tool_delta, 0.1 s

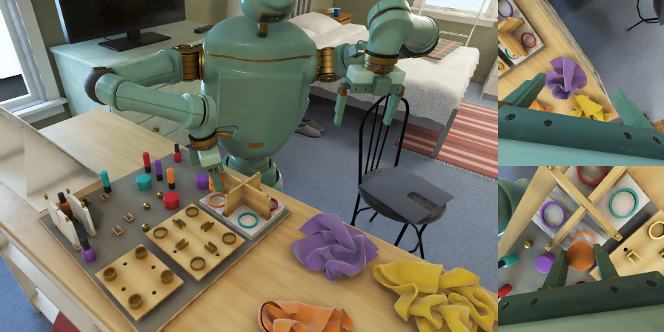R -61 534 676, 20 98 7, 27 1 -96, 41. L 281 340 680, 0 100 0, 99 0 10, 110. Camera 634, 3 58 81, 100 -5 0

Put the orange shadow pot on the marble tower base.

R495503523499500500490 L500500500
